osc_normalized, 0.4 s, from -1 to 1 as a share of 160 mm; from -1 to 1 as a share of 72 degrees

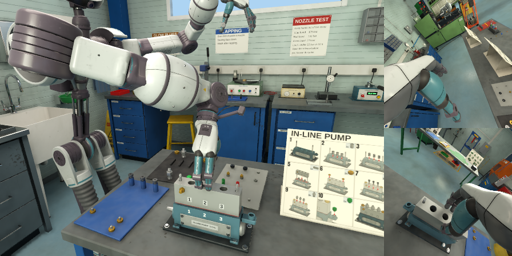R 686 -246 183, -2 -2 -100, 6 -100 2, 48, tips 21 24 153, 34 92 155, 9 92 155. L 636 370 638, -1 0 -100, -96 -27 1, 119, tips 21 14 152, 30 -130 154, 6 -130 154. Base. Camera 873 -817 540, -36 88 -32, 93 37 -3

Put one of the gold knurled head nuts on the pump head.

[-0.148, 0.216, 0.226, -0.003, -0.002, 0.224, 0.30, 0.004, 0.008, 0.006, -0.003, -0.018, 0.002, 0.000, -0.023, 0.005, 0.000, 0.000, 0.000, 0.000, 0.000, 0.000, -1.00, 0.000, 0.000, 0.000, 0.000, 0.000, 0.000, 0.000, 0.000, 0.000, 0.000, 0.000, 0.000]
